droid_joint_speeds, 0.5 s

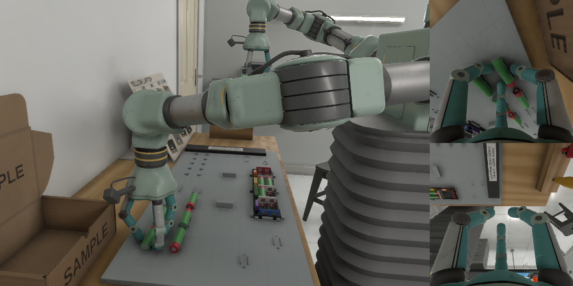R joints 133 63 -115 103 -112 123 -65, 426 -385 290, 0 0 -100, -49 -87 0, 28, tips 0 -22 147, 20 11 147, -19 11 147. L joints 86 33 -101 63 -114 91 3, 616 279 25, 0 0 -100, 100 0 0, 38, tips 0 27 146, 23 -14 147, -23 -14 147. Torso joints 389. Base. Camera 450 828 376, 9 -96 -27, -99 -10 3

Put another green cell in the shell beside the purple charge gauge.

[0.00, 0.00, 0.00, 0.00, 0.00, 0.00, 0.00, 0.80, 0.000, 0.000, 0.000, 0.000, 0.000, 0.000, 0.000, 0.000, 0.000, 0.00, 0.00, 0.00, -0.01, 0.00, 0.00, 0.00, 0.83, 0.000, -0.014, 0.000, -0.014, 0.010, 0.000, 0.013, 0.008, -0.001, 0.000, 0.000, 0.000, 0.000]
